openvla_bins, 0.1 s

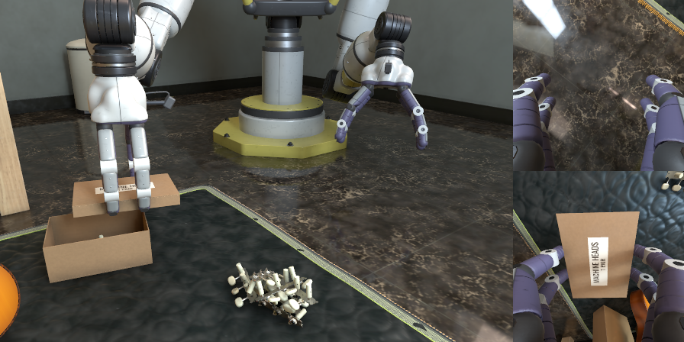R -282 36 887, -2 95 31, 36 29 -89, 140, tips 29 -83 235, 29 83 235, -29 84 235, -29 -82 234. L 367 -98 1227, -13 99 -6, -95 -11 28, 202, tips 29 117 235, 29 -117 235, -29 -117 235, -29 117 235. Camera 505, 0 -94 -35

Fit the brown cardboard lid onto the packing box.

117 133 125 128 128 128 158 128 128 128 128 128 128 128 128 128 128 128 128 128 128 128 128 128 128 255 128 128 128 128 128 128 128 128 128 128 128 128
